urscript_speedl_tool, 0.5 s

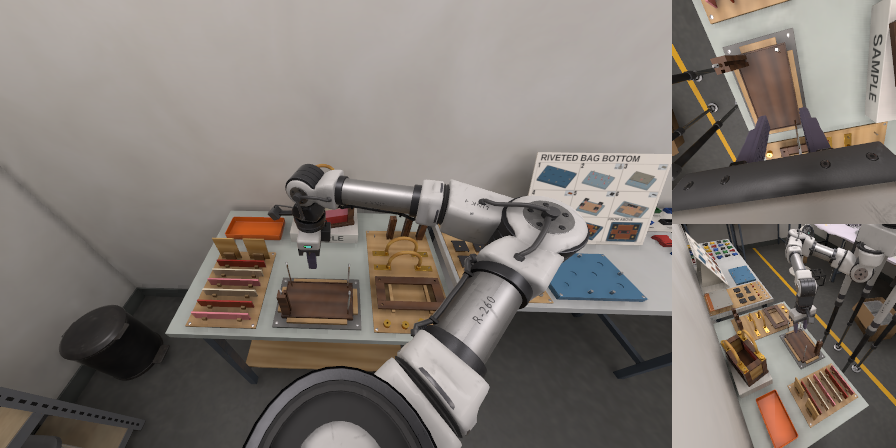R -58 487 377, -1 100 0, 3 0 100, 41. Base. Camera 664, 0 70 72, 100 0 0

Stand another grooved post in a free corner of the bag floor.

speedl(in_tool([-0.170, 0.159, -0.012, 0.00, 0.00, 0.00]), a=5)
rq_move(161)
set_base([0.000, 0.000, 0.000])
